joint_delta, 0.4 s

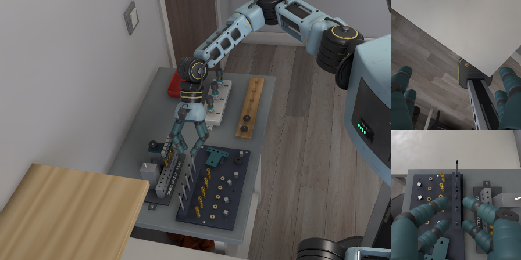R joints 97 88 -110 110 -70 50 -134, 465 -319 156, 33 47 -82, 82 -57 0, 18, tips 19 -17 131, 19 17 131, -19 17 131, -19 -17 131. L joints 150 46 -147 109 -56 75 -52, 442 260 285, 0 0 -100, 0 -100 0, 112, tips 19 66 131, 19 -66 131, -19 -66 131, -19 66 131. Torso joints 779. Base. Camera 628 460 1072, -16 -66 -73, -93 35 -11

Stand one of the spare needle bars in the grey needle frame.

R457481478478506442467501t500500499i500500500m500500500r500500500 B500500500
